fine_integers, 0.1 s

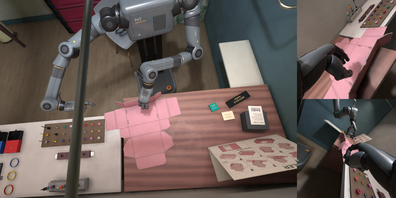R 406 -539 874, 7 36 -93, 23 90 36, 0, tips 35 77 95, 30 110 120, 6 40 65, -13 38 60. L 477 -146 904, 5 -2 -100, -86 51 -5, 31, tips 17 -23 123, 26 -70 124, 6 -70 125, -15 -71 121. Base. Camera 825 -101 1858, -35 -2 -94, 22 97 -10
40641,-53880,87372,3741,30438,5727,0,3535,7689,9454,2952,10990,12031,560,4035,6458,-1302,3770,5970,47696,-14589,90407,-15320,27071,-673,3092,1706,-2292,12338,2567,-7036,12424,560,-7030,12451,-1476,-7129,12111,0,0,0

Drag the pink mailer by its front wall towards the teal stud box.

41532,-53903,87358,3510,30536,5632,0,3539,7678,9448,2968,11004,12071,560,4036,6449,-1285,3773,5961,47307,-14774,90438,-15620,26850,-716,3116,1698,-2255,12320,2550,-6974,12458,560,-7050,12458,-1486,-7199,12108,1,-1,-5
